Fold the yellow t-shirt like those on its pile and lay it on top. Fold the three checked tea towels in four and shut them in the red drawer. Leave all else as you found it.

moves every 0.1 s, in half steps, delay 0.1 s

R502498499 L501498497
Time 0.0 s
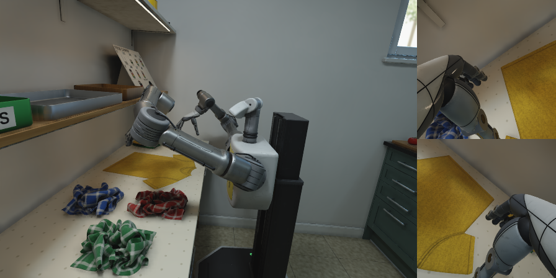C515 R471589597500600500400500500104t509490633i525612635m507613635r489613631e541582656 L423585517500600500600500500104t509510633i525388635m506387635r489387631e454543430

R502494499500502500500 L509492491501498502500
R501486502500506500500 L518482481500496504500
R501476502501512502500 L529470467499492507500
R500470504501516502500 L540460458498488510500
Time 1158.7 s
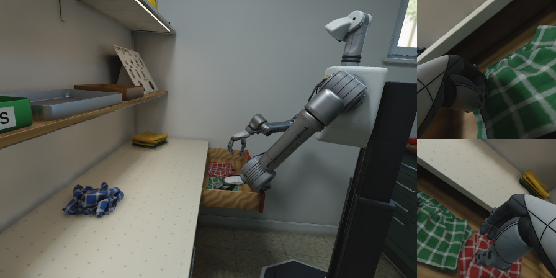C515 R548611585497600500400497508030t515528635i525574635m506574636r489574632e657562617 L530658535477597506597524490000t526418605i525404635m507404635r489403631e550585448

L480502496
L479502497
L479502497t500500501
L480502496
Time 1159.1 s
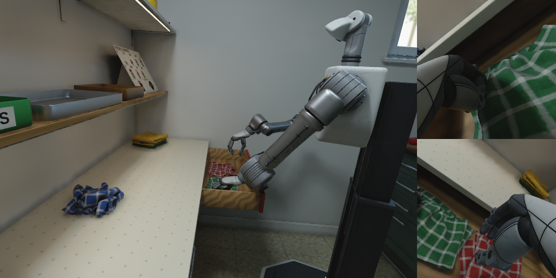C515 R548611585497600500400497508030t515528635i525574635m506574636r489574632e657562617 L526658535476597506597524490000t526418605i525404635m507404635r489403631e549584448

L480502496
L481502498
L483502497
L487502495
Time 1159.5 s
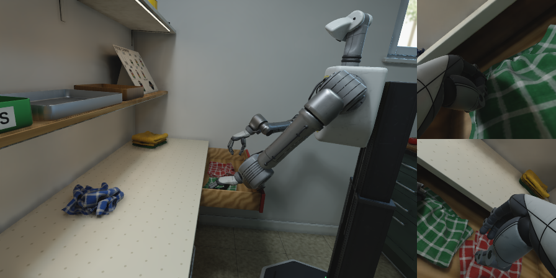C515 R548611585497600500400497508030t515528635i525574635m506574636r489574632e657562617 L522658535476597506597524490000t526418606i525404635m507404635r489403631e548583448

L491502495
Lt500500501
hold
L499502498
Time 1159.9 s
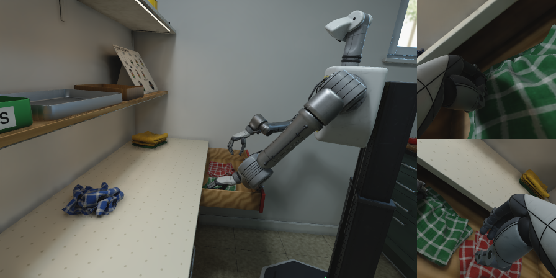C515 R548611585497600500400497508030t515528635i525574635m506574636r489574632e657562617 L520658535476597506597524490000t526418607i525404635m507404635r489403631e547583447

Lt500501501
L501496497500500500500
L501494497
L501488497499500498500
L501480497
L501474497
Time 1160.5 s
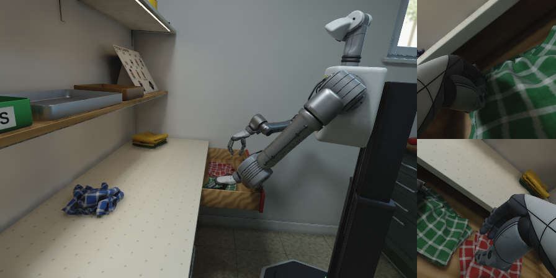C515 R547611585497600500400497508030t515528635i525574635m506574636r489574632e657562617 L520657535476597506597524490000t526418608i525404635m507404635r489403631e547583447

L502476499
L502480499
L502484499
L501490497
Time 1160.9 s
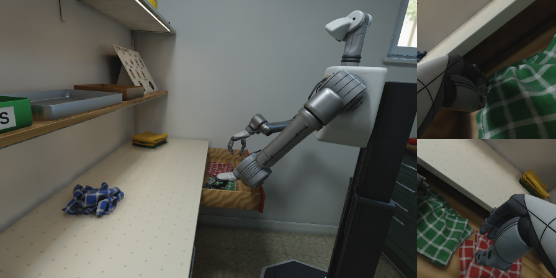C515 R548611585497600500400497508030t515528635i525574635m506574636r489574632e657562617 L520653535477597506597524490000t526418608i525404635m507404635r489403631e545582446

hold
L501498497
Lt500499499
Lt500499498
R496498500t500498500i500502500m500502500r500503500 L504490498500502500500t491541522i500511500m500511500r500511500
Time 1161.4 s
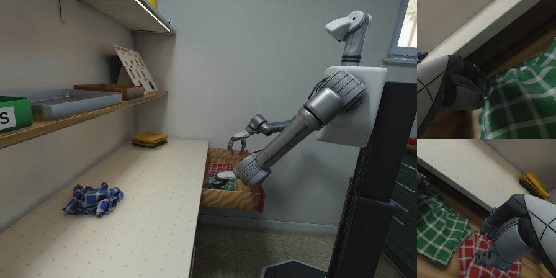C515 R548611585497600500400497508030t515528635i525574635m506574636r489574632e657562617 L520651535477597506597524490000t526418608i525404635m507404635r489403631e545582446

R485500507t499494500i500505500m500505500r500506500 L506474499500508500500t488560526i500510500m500510500r500510500e481488493
R474502514t499493500i500506500m500506500r500507500 L507458501500516500500e469478485
R461504520 L511442504497524499500t494532506e462472480
R455506523 L512434503497528499500t498514501e458468480
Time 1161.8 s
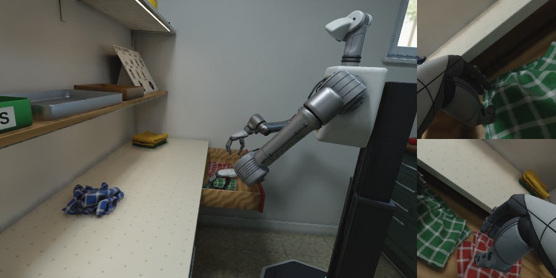C515 R544612587497600500400497508039t514523635i525578635m506578636r489579632e654562617 L522646535477597507596524484040t515470633i525413635m507413635r489413631e542580444

R454506523 L513432505497530499500t499508500e456464480
R459504521503502501500 L510440507496532502500t499504500e458460484
R469502519502502504500 L506452508496532502500
R475500513502502505500 L501462508498532501500
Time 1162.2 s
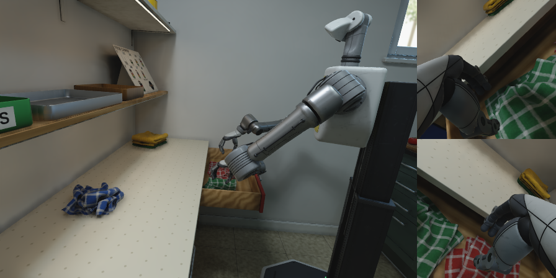C515 R535614592497600500400497509043t514521635i525580635m506580636r489581632e646562617 L524633537479597509590523463054t513484634i525413635m507413635r489413631e532572439

R479502512501502506500 L501466508498532501500
R479502512501502506500 L501470508497532503500
R481502511501502508500 L499472507497532503500e465456492
R480502509501502508500 L498472510499532503500
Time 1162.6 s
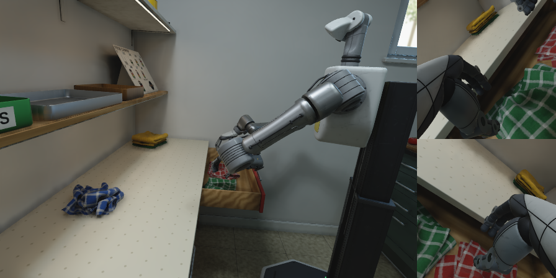C515 R529615596493600501401493510043t514521635i525580635m506580636r489581632e643563616 L524626539479597512578524442055t513485634i525413635m507413635r489413631e526564436

R482502508501504508500 L498474510498532501500
R484500507501504508500 L498474510496532502500
R486500508503502507500 L498476510497532503500
R485500507503502507500 L496478511499530503500e475456498
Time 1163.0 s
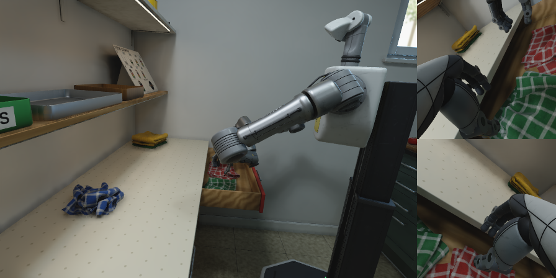C515 R525615598488599502401488512043t514521635i525580635m506580636r489581632e642565614 L524620542480597515561524424055t513485634i525413635m507413635r489413631e519555434

R487502506501502508500 L495480513499532503500
R489502505501502508500 L492482512497532503500
R491500504501502508500 L492484512497532503500
R493498503501504506500 L491486515499532503500
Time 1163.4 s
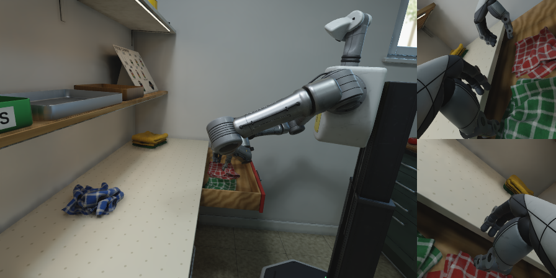C515 R522616600483599503402483513043t514521635i525580635m506580636r489581632e642568612 L523616545481597517543524413055t513485634i525413635m507413635r489413631e514546434

R495498502501504506500 L489488514498532501500
R496500502501502508500 L489490514498530501500
R497500499501502508500 L490492511499526503500
L491496509499520503500
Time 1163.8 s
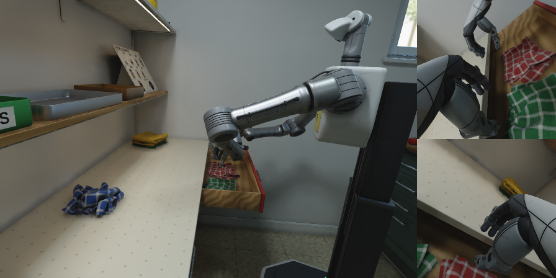C515 R519616601478597504404477515043t514521635i525580635m506580636r489581632e643570610 L520614549483597520518522404055t513485634i525413635m507413635r489413631e511538435

R502498499502502504500 L493496508498516501500
R502498499
L500498500500504500500
hold
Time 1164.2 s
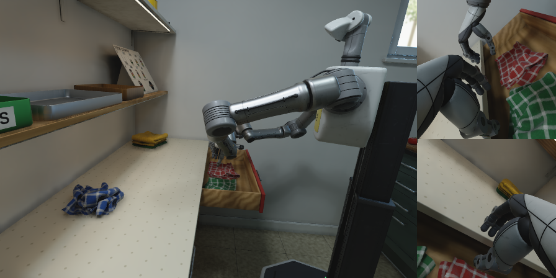C515 R519616601475597505405474516043t514521635i525580635m506580636r489581632e644572608 L519614551485597520506521402055t513485634i525413635m507413635r489413631e510534437

hold
B500499500
B503492498
B507479496
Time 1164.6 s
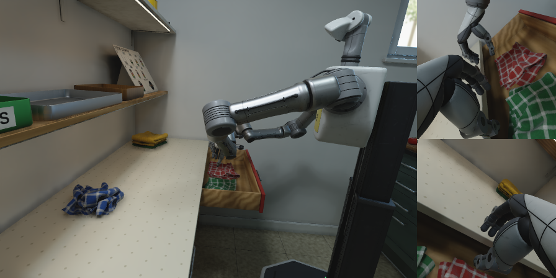C515 R519616601475597505405474516043t514521635i525580635m506580636r489581632e644572608 L519614551485597520505521402055t513485634i525413635m507413635r489413631e510534438

B511465494
B514454492
B516448490
B516446489
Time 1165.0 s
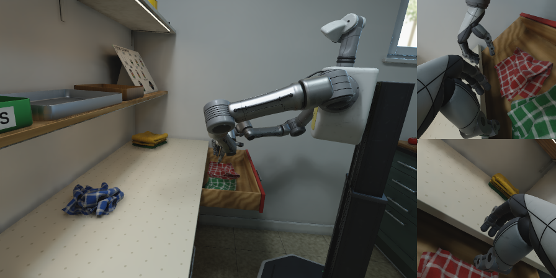C515 R523616617475597506405475518043t514521635i525580635m506580636r489581632e647572622 L522614567485597521503522402055t513485634i525413635m507413635r489413631e511535454

L500496496 B515449490
B513457492
B510469494
B506483497
